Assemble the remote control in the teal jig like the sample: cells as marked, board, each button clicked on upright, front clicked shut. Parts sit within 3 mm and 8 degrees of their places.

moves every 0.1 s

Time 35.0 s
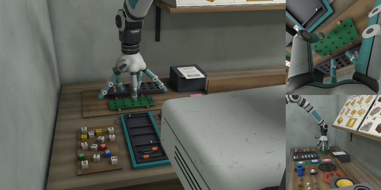C527 R490603458500600500478500597081t500450647i613463629m528539647r472539647l388463629e528475389

hold
R501504499
R501509499
R501512499
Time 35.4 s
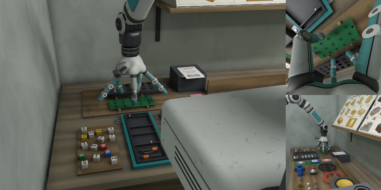C527 R490605458500600500478500597082t500451647i613463629m529539647r471540647l388464629e528476389

R501512499
R501509499
R501504499
R501501499
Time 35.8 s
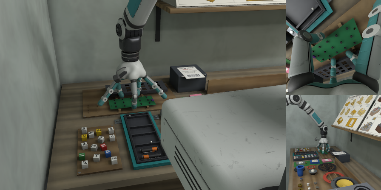C527 R490609458500600500478500597082t500451647i613463629m529539647r471540647l388464629e527479390

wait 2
Rt500502500m499499500r501499500
Rt500505500m497496500r503496500
Rt500508500m495493500r505493500
Rt500510500m493491500r506491500
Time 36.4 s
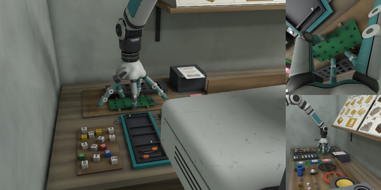C527 R490609458500600500478500597073t500456647i613463629m526536647r473536647l388464629e527479390

Rt500502500i500501500m499499500r501499500
Rt500506499i498501501m497496499r503496499l503501503
Rt500506498i496502504m497495498r503496498l506502505
R501497499t500508498i494502505m495493498r505494498l506502505
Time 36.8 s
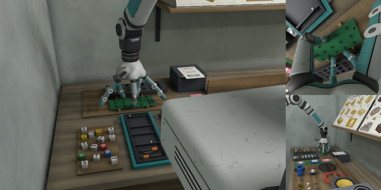C527 R490609458500600500478500597063t500461646i610464632m523533646r477533646l391465633e527479390

R501493499t500508498i494502505m495493498r504493498l506502505
R501487497500498501500i494502505l506502505
R502484492500495501500t500509497i494502505l506502504
R505486481500485500500i494502504l506502504
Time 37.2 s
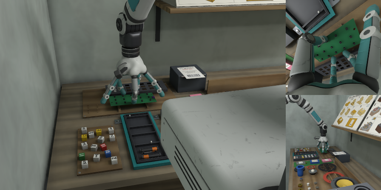C527 R491605457499600500474500597062t500461647i604466637m522532646r478532646l397467638e528475389

R506491470500475500500i494502504l506502504
R506494468500470500500i495502503l507502504
R506497470500467500500i494502503l507502504
R506499472500466500500i495502503l507502504
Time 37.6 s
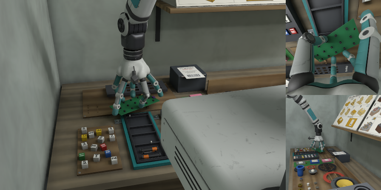C527 R493602442500600500430499572062t500461646i595469642m522532646r478532646l406469643e529465383

R506499473500467499500i495502503l506502503
R505498473500467499500i495501502
R505499473500467500500
R506500472500467500500
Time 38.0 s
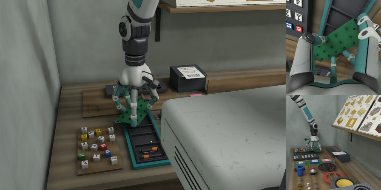C527 R496602430500600501404500528062t500461646i590471645m522532646r478532646l411471645e529459378

R506500471499467500500
R506500469499468500500
R506502469500472500500
R505505477500481500500
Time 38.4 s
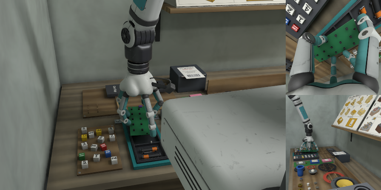C527 R498604417500600501401500483062t500461646i590471645m522532646r478532646l411471645e529454373

R503507487500491500500
R502505495500497500500
hold
hold
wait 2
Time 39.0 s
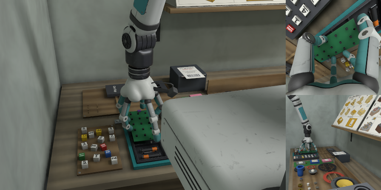C527 R498606415500600500402500478062t500461646i590471645m522532646r478532646l411471645e528455373

hold
hold
R501502499501498500500
R501505498501497500500
R501505498
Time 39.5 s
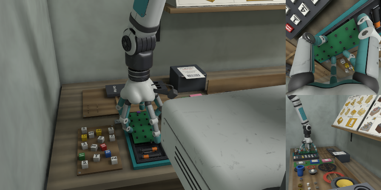C527 R498607415500600501403500476062t500461646i590471645m522532646r478532646l411471645e528455373

R502504499
hold
R501500499501499501500
hold
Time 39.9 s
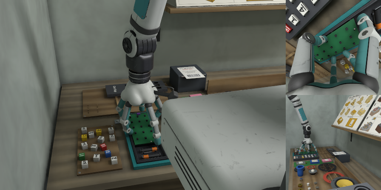C527 R498608415499600502403500475061t500461646i590471645m521532646r478532646l411471645e528456374

R501500499500500500500
hold
hold
Rt500508498i502500499m498494499r502495499l498499499
Rt500503499i510497495m501498500r500499500l489496494
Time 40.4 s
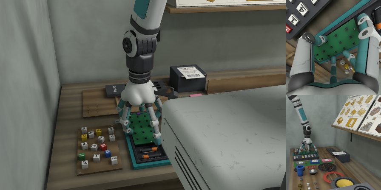C527 R498608415499600501403500475061t500461647i591470644m521532646r478532646l410471645e528456374

Rt500497500i517495490m504502500r497503500l483495490
Rt500495500i516495489m505503500r496504500l481494487
Rt500495500i512496491m505504500l487496490
Ri509497493m504504501l492497493
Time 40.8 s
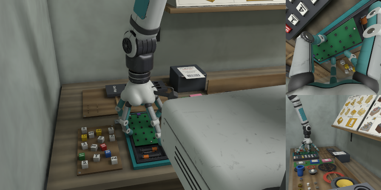C527 R498608415499600501403500475070t500457646i609465632m525534646r475535646l390464632e528456374

Rt500497500m504504501
Rt500499500
R501497500
R501492500t500501500m501501501
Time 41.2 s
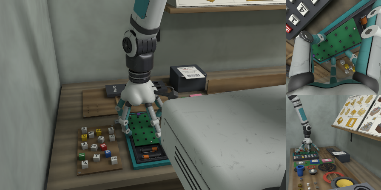C527 R498607415499600501403500475074t500455646i612464630m528537647r474535646l388463630e528456374

R501485499m499499500
R501481499
R501483499
R501491500m499499500
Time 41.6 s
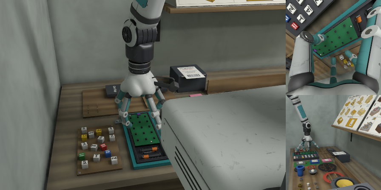C527 R498601415499600502403500475072t500456646i612464630m527536647r474535646l388463630e530452370

R501497500
hold
hold
hold
R500492499t500503500m498497500r501498500
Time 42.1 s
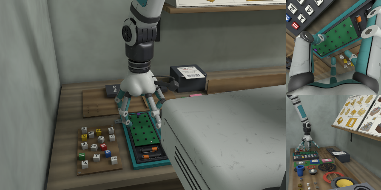C527 R498601415500600502403500475072t500456646i612464630m526535647r474535646l388463630e530451370

R497486498500499500500t500506500m496495500r504495500
R485486496500497500500t500509500m494492500r505492500
R472490493500493500500t500510500m493491500r506491500
R460494490499489500500t500511500m493491500r507491500
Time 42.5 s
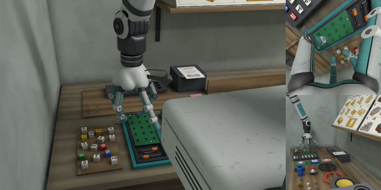C527 R491596413500600502405500470054t500465646i612464630m521528647r479529646l388463630e528450366

R455497489499487500500t500511500m493491500r507491500
R457498490499488500500t500510500r507491500
R463498490499491500500t500503499i501500499m497497499r502498499l500500501
R471498492500495500500t500500501m499499500r500499500l499500500
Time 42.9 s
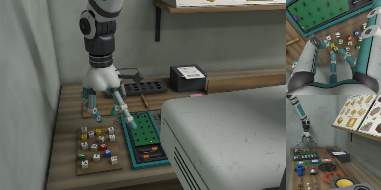C527 R472595409500600500411500454032t500477646i611464631m514520647r486519646l387463629e520454364

R480499495500498501500t500502500m498497500r501498500
R490499498t500501500m499498500r501499500
Rt500506497i500500499m497495497r503496498l502501502
Rt500501500i502499498m499499500r501499500l500500499
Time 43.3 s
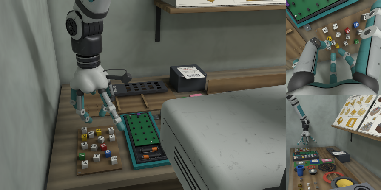C527 R466595407500600500412500452029t500478646i610464632m513518647r486519646l388463629e517455363

Rt500501500m499499500r501499500l500500499
R501499499t500503499i502499498m498497499r502498499l502501502
Rt500500501i503499497m500500501r500500501l498499499
Rt500500501i502499498m500499500r500499500l499500500
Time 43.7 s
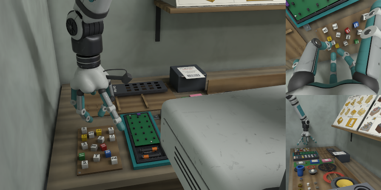C527 R466595407500600500412500452023t500481645i610464632m511515646r488516645l388464630e517455363

Rt500503499i501500499m498498499r501498499l502501502
Rt500499500i503499497m501501500r500500501l500500499
Rl499500499
R501499500t500499501i503499497m501501501r500501501l498499498
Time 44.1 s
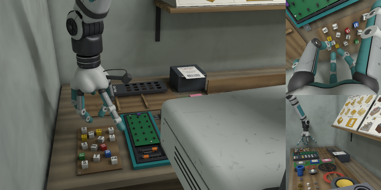C527 R467595407500600500412500452025t500480646i611464631m512516646r488517647l388464629e517455363

R498501502t500501500i502499498m499499500r501499499
R493504506500501500500t500505498i499500500m497496498r503496497l504501503
R487508510500505500500t500500501i502499498m500500501r500499500l500500501
R484510513500511500500t500499501m501501501
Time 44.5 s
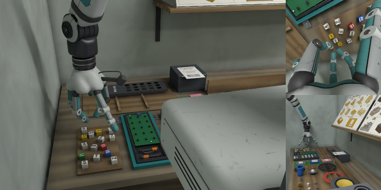C527 R462598411500600500409500458020t500482646i610464632m511515646r489515646l389464630e515459365

R485513513501515500500
R488514510501516500500t500499500i502500498
R493512505500511500500
R498509501
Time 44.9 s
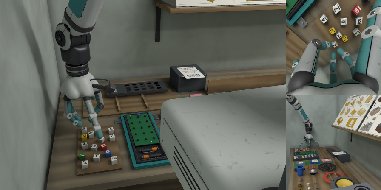C527 R457603415501600500403501475023t500481646i612464630m512516647r488516646l388464630e510467368

R501505500500501501500i502499498
hold
hold
Ri501500499
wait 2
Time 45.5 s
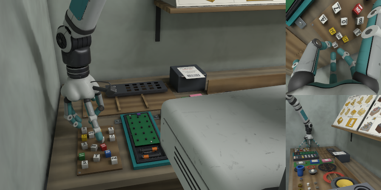C527 R457605415500600500403500476023t500481646i612464630m512516647r488516646l388464630e510468369

hold
R499504496501502500500i502499498
R498509494501503500500
R499511495
